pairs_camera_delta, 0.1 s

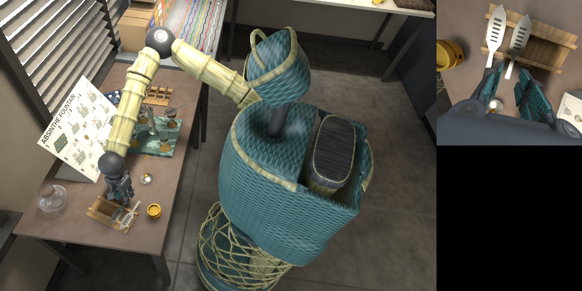R -390 206 1120, -8 62 78, -92 -34 18, 34. Base. Camera 1869, 7 -62 -78

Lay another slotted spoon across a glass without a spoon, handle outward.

position x=-1 y=+5 z=+6 | base forward=+0 left=+0 turn_left=+0.0
